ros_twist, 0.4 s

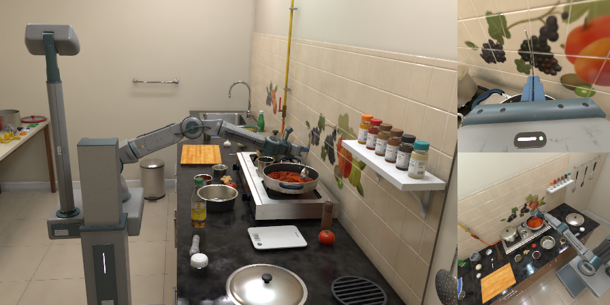R 140 -892 303, 40 -89 -21, -91 -41 -1, 1. Base. Camera -1566 -272 861, 94 -14 -31, -14 -99 3

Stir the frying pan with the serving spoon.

twist: {linear: {x: -0.079, y: 0.193, z: 0.002}, angular: {x: 0.00, y: 0.00, z: 0.00}}
gripper: {position: 0.000}
cmd_vel: {linear: {x: 0.000, y: 0.000}, angular: {z: 0.000}}
